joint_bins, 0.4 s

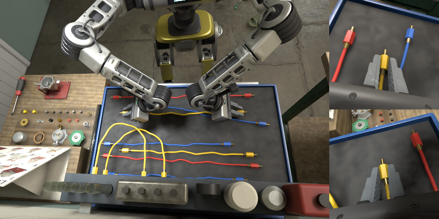R joints 109 22 -129 97 91 -104 -18, 431 -257 15, -7 -74 -67, -100 9 0, 15. L joints 108 5 -128 85 94 -101 -24, 465 164 15, 6 74 -67, 100 -9 0, 15. Torso joints 428. Base. Camera 735 -30 748, -38 -10 -92, 4 99 -12

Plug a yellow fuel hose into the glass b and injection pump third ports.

140 131 131 136 130 124 124 0 139 133 134 138 129 126 125 0 128 128 128 128
